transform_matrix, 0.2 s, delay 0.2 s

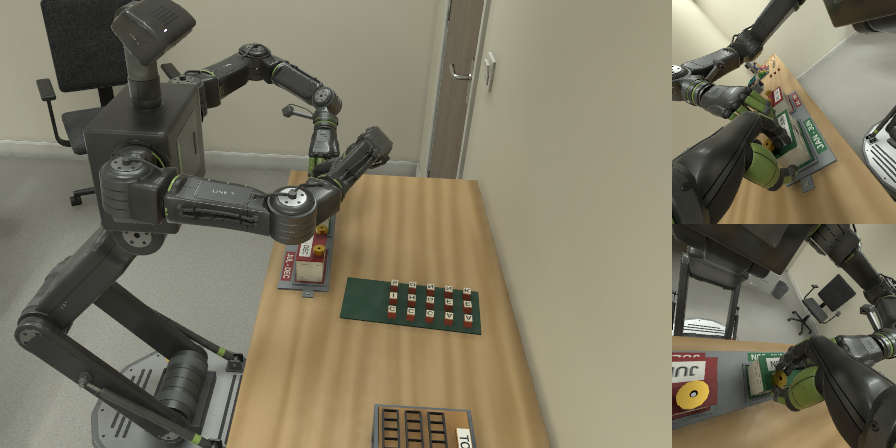R 402 58 90, -7 4 -100, -80 59 8, 22, tips 15 27 125, 24 63 125, 7 65 126, -10 40 66, -21 39 60. L 373 169 76, 0 -28 -96, -1 96 -28, 34, tips 16 -23 124, 24 -71 125, 6 -71 126, -10 -40 66, -22 -39 60. Base. Camera 469 -1238 880, -2 84 -55, 100 5 3
right matrix: -0.595 -0.801 -0.066 0.402 -0.804 0.593 0.042 0.058 0.005 0.078 -0.997 0.090; gripper: 0.022; thumb: 0.015 0.027 0.125; index: 0.024 0.063 0.125; middle: 0.007 0.065 0.126; ring: -0.010 0.040 0.066; little: -0.021 0.039 0.060
left matrix: -1.000 -0.008 0.001 0.373 -0.008 0.961 -0.277 0.169 0.002 -0.277 -0.961 0.076; gripper: 0.034; thumb: 0.016 -0.023 0.124; index: 0.024 -0.071 0.125; middle: 0.006 -0.071 0.126; ring: -0.010 -0.040 0.066; little: -0.022 -0.039 0.060
base: 0.000 0.000 0.000

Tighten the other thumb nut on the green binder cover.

right matrix: -0.715 -0.697 -0.059 0.403 -0.699 0.713 0.058 0.059 0.001 0.082 -0.997 0.089; gripper: 0.001; thumb: 0.018 0.056 0.114; index: 0.022 0.049 0.120; middle: 0.005 0.052 0.120; ring: -0.010 0.040 0.063; little: -0.020 0.039 0.057
left matrix: -1.000 -0.009 -0.008 0.372 -0.007 0.966 -0.260 0.170 0.011 -0.259 -0.966 0.068; index: 0.024 -0.071 0.126; middle: 0.006 -0.073 0.127; ring: -0.010 -0.040 0.065; little: -0.021 -0.039 0.060
